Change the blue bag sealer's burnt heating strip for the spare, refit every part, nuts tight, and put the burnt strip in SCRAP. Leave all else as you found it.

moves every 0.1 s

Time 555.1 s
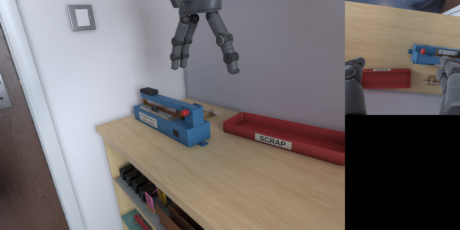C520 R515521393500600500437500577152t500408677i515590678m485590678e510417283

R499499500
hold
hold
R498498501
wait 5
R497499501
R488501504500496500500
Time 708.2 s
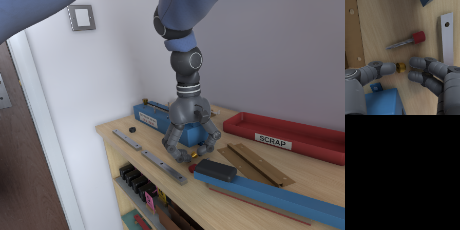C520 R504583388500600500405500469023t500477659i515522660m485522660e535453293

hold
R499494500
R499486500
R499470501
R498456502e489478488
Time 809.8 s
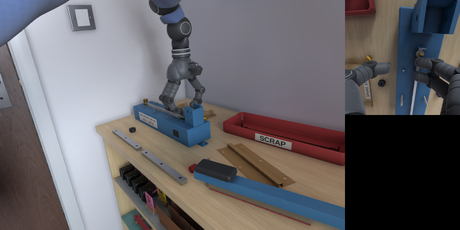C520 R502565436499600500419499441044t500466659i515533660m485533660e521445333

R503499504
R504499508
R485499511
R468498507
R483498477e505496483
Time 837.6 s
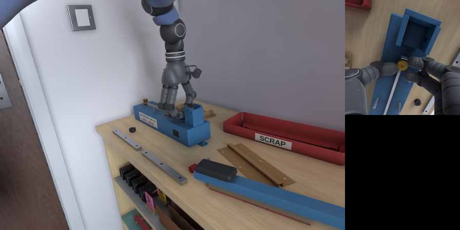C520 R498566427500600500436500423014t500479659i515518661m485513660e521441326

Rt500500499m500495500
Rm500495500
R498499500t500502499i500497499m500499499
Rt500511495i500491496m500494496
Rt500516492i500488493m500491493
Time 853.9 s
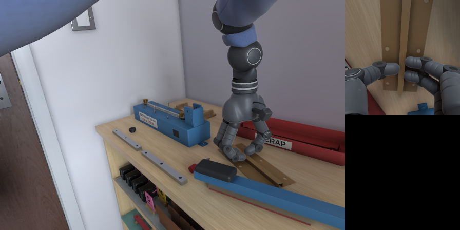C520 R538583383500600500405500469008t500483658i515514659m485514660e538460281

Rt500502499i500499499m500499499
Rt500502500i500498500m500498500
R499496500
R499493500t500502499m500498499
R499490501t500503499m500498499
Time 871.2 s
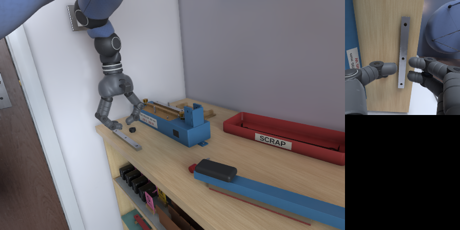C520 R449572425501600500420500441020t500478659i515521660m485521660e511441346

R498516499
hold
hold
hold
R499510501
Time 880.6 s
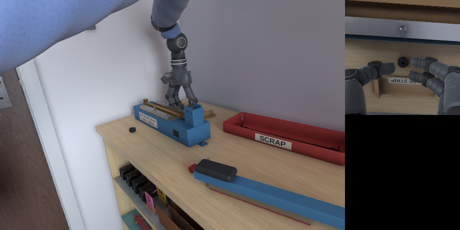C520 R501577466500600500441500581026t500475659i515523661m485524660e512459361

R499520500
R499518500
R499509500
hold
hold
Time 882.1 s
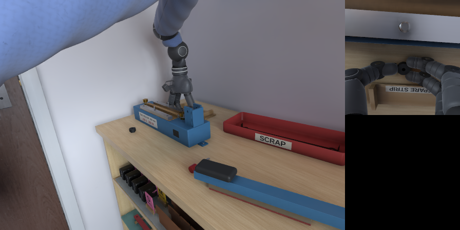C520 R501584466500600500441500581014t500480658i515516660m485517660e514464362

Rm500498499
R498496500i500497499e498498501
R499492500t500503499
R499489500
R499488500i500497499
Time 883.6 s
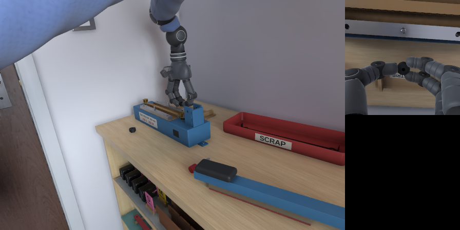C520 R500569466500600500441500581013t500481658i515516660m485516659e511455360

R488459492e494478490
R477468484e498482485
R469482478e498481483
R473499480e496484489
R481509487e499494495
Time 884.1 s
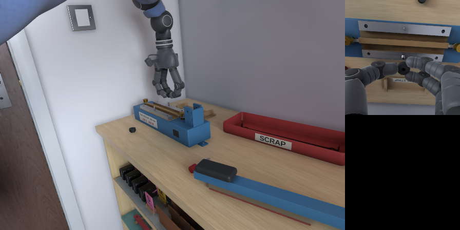C520 R489559456501600500441500581012t500481659i515516660m485516660e509443352

R490510494e502502499
R497504498500500501500
hold
R499498500
hold
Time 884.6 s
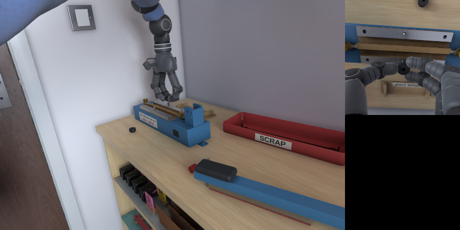C520 R488561455500600500441500581012t500481659i515516660m485516660e510443351

hold
R498501500
R498503500
R499504500
R499504500
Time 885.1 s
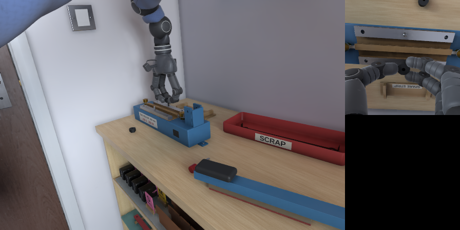C520 R488563455500600500441500581012t500481659i515516660m485516659e510444351

R499504500
R499504501
R498505501
R498505500
hold
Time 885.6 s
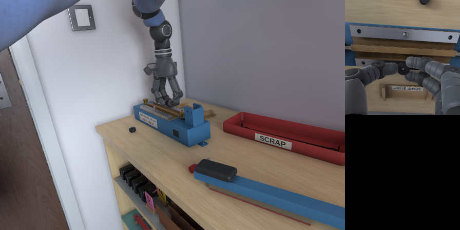C520 R488566455500600500441500581012t500481659i515515659m485516659e511446352

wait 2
Rt500503499i500497499m500498499
Rt500501500i500499500m500499500
Rt500499500i500501500m500501500
Rt500498500i500502500m500502500
Rt500497500i500504500m500504500
Rt500496500i500505500m500505500
Rt500488499i500513500m500512500
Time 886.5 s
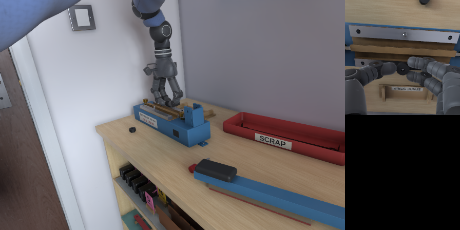C520 R487566455500600500441500581021t500476659i515520660m485520660e511446352

Rt500490499m500511500
Rt500494500i500509500
hold
R499498501
R501495505
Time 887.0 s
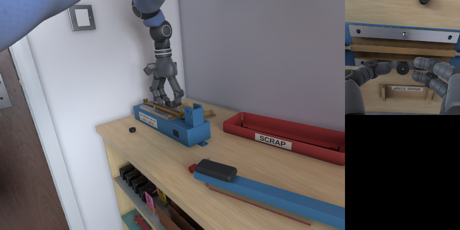C520 R488565456500600500441500581040t500468659i515530660m485530660e511446352

R502493509
R497495510
R489498508
R485499503
R483498499e497499504
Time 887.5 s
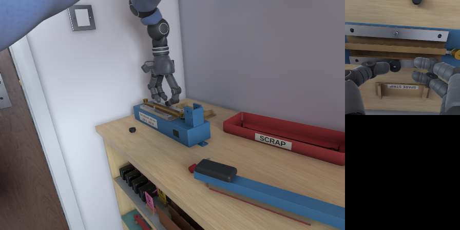C520 R485564458500600500441500581044t500464660i515530660m485530660e509446355

R481499502t500504499e495499507
R482500508t500506498
R485501514t500509497
R488501514t500513496
R491501492t500512496
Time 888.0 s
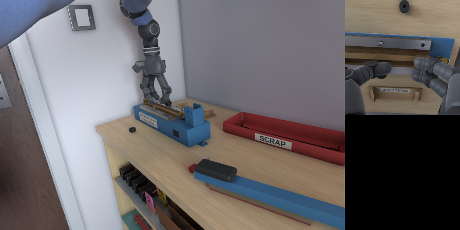C520 R477564461500600500441500581038t500470658i515530660m485530660e505446360

R496501468t500504499
R526497481t500498501e513499480
R550497509t500496502e503504499
R529499518
R492500511
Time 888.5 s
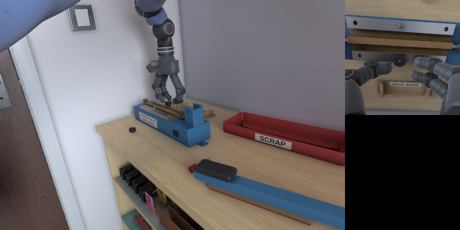C520 R488564459499600500441500581039t500469658i515530660m485530660e509446354

R477498501
R479498497
R482500502
R483501509t500506498
R485501515t500509497
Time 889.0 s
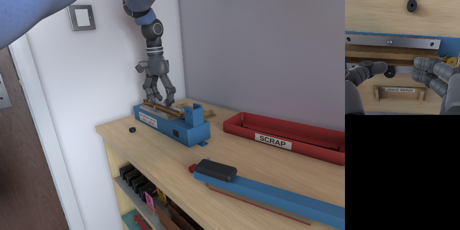C520 R479563459500600499442500581048t500459661i515530660m485530660e507446357

R487501514t500513497
R490501492t500513497e503498494
R496501469t500504499
R526497481t500498501
R550497509t500496501
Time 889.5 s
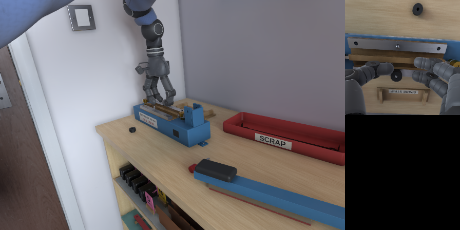C520 R484563455500600501441499581037t500471658i515531660m485530660e510445353

R529500518e497506511
R492501511
R477498501
R479498497
R482499502
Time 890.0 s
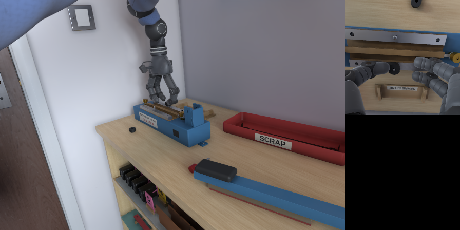C520 R483564458500600500441500581045t500463660i515531660m485530660e508446355

R483500509t500506498
R485501515t500509498
R487501514t500513497
R490501493t500513496e503499494
R495501469t500505499e514496476
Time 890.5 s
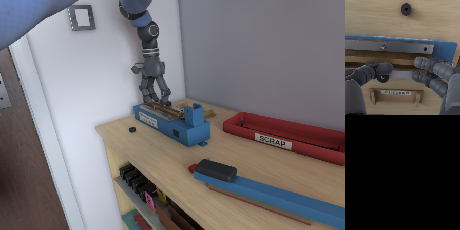C520 R476565458500600499441501581036t500472657i515531660m485530660e506446358

R525497481t500498500e514500480
R550497509t500496501e505506499
R529500518
R492500511t500498501
R478499502
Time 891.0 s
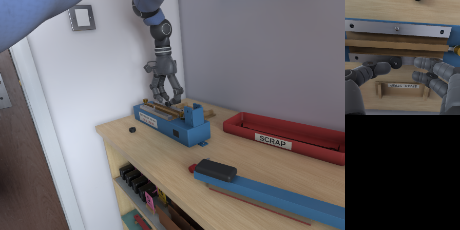C520 R486564459499600500441500581043t500465659i515531660m485530660e509446355

R479498497
R482500502t500505499
R484501508
R488501509t500509497
Rt500513496
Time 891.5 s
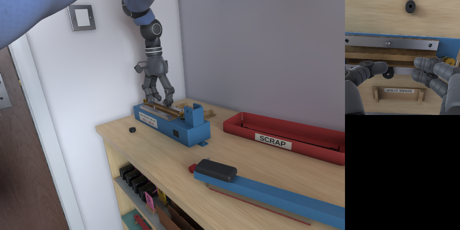C520 R479564459500600499442501581046t500462660i515531660m485530660e507446357

Rt500514496
Rt500511497
Rt500506499
hold
Rt500500501
R498500502t500498502
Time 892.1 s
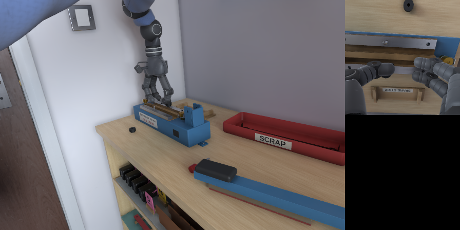C520 R479564460500600500441500581033t500474656i515531660m485530660e507446358

R495500507t500496502
R492500506t500496502
R489501485t500496502e505498491
R496500468t500496501
R528497485
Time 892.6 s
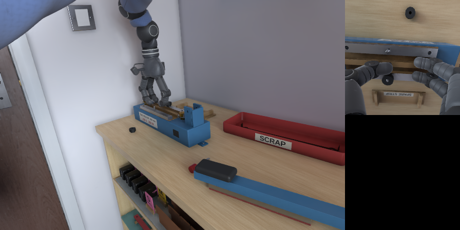C520 R477564455500600500441500581039t500469659i515531660m485530660e509445354

R550498512t500499500e503507502
R526501518
R490500510
R477498501
R480498497
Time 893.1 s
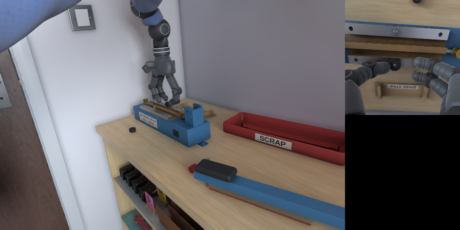C520 R486564459500600500441500581043t500465660i515531660m485530660e509446355

R482500502
R483501510t500506498
R485501516t500509497
R488501513t500512496
R490501489t500512497e505498491
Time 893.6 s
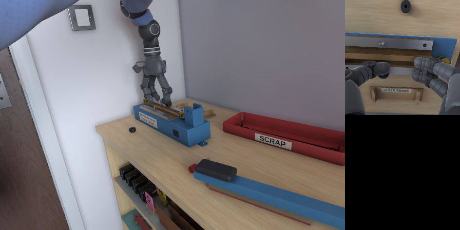C520 R477564461500600500442500581040t500468658i515531660m485530660e506447360

R498500469t500503500
R529496485t500498501
R549498510t500496501e504507501
R525501517t500497501
R490500510
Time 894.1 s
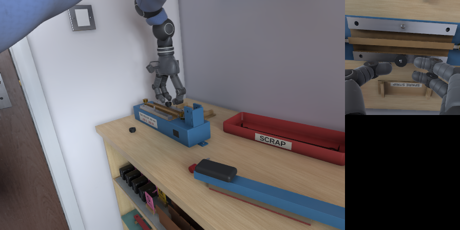C520 R489564459499600500441499581039t500469658i515531660m485530660e509447355

R478498501
R479498497
R481499502
R483501509t500506498
R485501515t500509497
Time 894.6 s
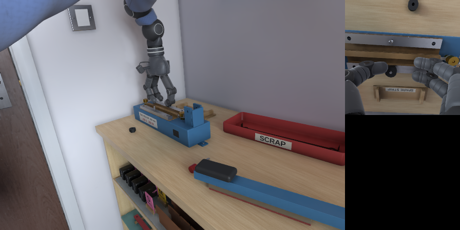C520 R480564458500600500441500581049t500459661i515531660m485530660e507446357

R487501513t500513496
R488502491t500517495e505499492
R497502472e514496476
R529498485t500500501e513501482
R550497510t500496502e505507499
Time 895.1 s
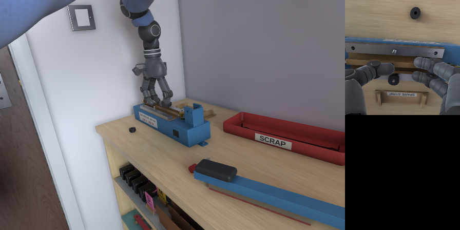C520 R482564455500600500441500581035t500473657i515531660m485530660e510445353

R525500517t500495502
R490500510
R477498501
R479498497
R481500502
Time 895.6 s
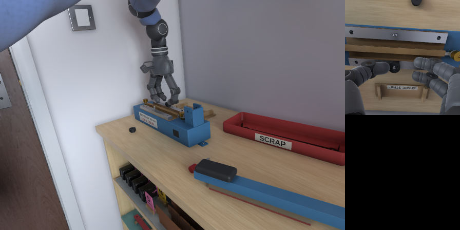C520 R484564458500600500441500581044t500464659i515531660m485530660e509446355

R483502508t500506499
R488501508t500509497
Rt500514496
Rt500517495
Rt500519494
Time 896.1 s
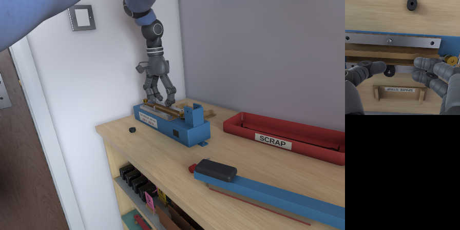C520 R481564459501600499441501581051t500457661i515531660m485530660e507446357

R494501503t500521493
R495501497t500523492
R496501490t500524491
R495500483t500521491e509499485
R499499480500497500500t500502500
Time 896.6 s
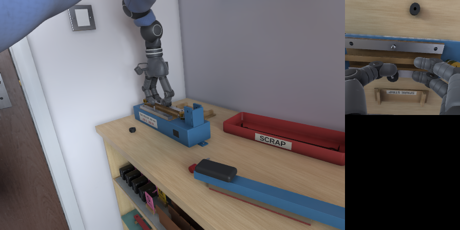C520 R480565455500600500441500581028t500480653i515531660m485530660e510446353

R508498488500485500500t500490504
R517499500500473500500t500488505
R517500510500469500500t500491503e492494506
R513499513500471500500t500502502i500495500m500495500e490494510
R506500507500483500500t500505501e494498507
